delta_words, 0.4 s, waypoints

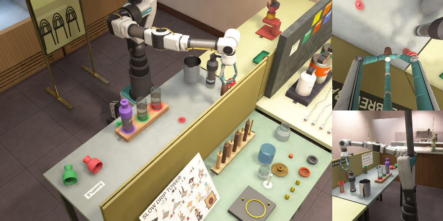R 315 1334 1458, 0 100 0, 67 0 74, 10, tips 0 -10 199, 10 6 199, -11 7 199. Base. Camera 1546, -1 73 68, 100 1 0

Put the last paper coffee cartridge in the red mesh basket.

R right 49 up 39 away 89 tipaway 0 close 10t500510497i488493495m512491495 B500500500
